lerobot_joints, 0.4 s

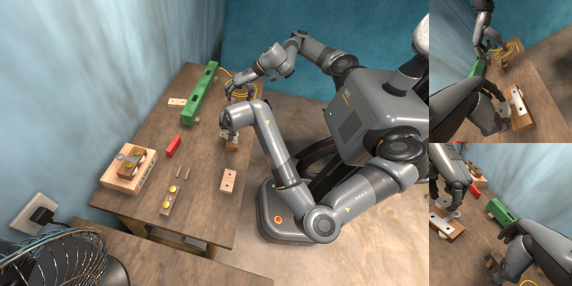R joints 48 78 -41 140 57 -83 71, 504 -165 112, -1 0 -100, 100 2 -1, 68, tips 17 4 124, 27 89 125, 6 89 125, -13 40 67. L joints 52 43 -35 110 83 -80 -17, 543 25 81, 2 0 -100, -16 99 0, 20, tips 17 -20 124, 26 -70 125, 6 -44 67, -13 -42 59. Torso joints 551. Base. Camera 608 555 674, -1 -62 -78, -100 -6 6
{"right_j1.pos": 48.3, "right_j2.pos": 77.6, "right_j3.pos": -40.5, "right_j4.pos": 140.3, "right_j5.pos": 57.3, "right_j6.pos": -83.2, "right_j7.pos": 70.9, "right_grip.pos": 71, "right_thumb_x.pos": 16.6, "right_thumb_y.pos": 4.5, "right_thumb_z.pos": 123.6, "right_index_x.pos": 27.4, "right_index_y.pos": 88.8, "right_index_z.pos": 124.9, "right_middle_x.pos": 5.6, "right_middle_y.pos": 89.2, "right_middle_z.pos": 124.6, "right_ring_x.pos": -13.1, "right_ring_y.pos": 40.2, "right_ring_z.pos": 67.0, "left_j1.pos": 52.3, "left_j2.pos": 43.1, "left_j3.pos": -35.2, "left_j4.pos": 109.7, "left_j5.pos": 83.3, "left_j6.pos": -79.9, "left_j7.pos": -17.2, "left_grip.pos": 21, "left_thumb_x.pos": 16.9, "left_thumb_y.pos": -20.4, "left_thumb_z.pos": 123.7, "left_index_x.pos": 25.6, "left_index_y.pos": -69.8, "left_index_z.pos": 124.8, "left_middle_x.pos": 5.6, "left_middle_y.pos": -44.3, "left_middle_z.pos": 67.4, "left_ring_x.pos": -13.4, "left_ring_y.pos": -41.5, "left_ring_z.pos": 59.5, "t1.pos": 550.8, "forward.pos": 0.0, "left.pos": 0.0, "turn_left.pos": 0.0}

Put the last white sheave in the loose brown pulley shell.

{"right_j1.pos": 48.3, "right_j2.pos": 77.5, "right_j3.pos": -40.6, "right_j4.pos": 140.2, "right_j5.pos": 57.2, "right_j6.pos": -83.2, "right_j7.pos": 70.9, "right_grip.pos": 71, "right_thumb_x.pos": 16.8, "right_thumb_y.pos": 4.2, "right_thumb_z.pos": 123.6, "right_index_x.pos": 27.3, "right_index_y.pos": 89.3, "right_index_z.pos": 124.9, "right_middle_x.pos": 5.6, "right_middle_y.pos": 88.8, "right_middle_z.pos": 123.9, "right_ring_x.pos": -13.1, "right_ring_y.pos": 40.2, "right_ring_z.pos": 67.4, "left_j1.pos": 42.4, "left_j2.pos": 49.2, "left_j3.pos": -35.7, "left_j4.pos": 128.1, "left_j5.pos": 75.3, "left_j6.pos": -75.3, "left_j7.pos": -10.5, "left_grip.pos": 5, "left_thumb_x.pos": 16.9, "left_thumb_y.pos": -27.9, "left_thumb_z.pos": 122.7, "left_index_x.pos": 24.6, "left_index_y.pos": -63.3, "left_index_z.pos": 123.8, "left_middle_x.pos": 5.6, "left_middle_y.pos": -44.3, "left_middle_z.pos": 65.8, "left_ring_x.pos": -13.4, "left_ring_y.pos": -42.2, "left_ring_z.pos": 58.7, "t1.pos": 551.3, "forward.pos": 0.1, "left.pos": 0.0, "turn_left.pos": 0.0}
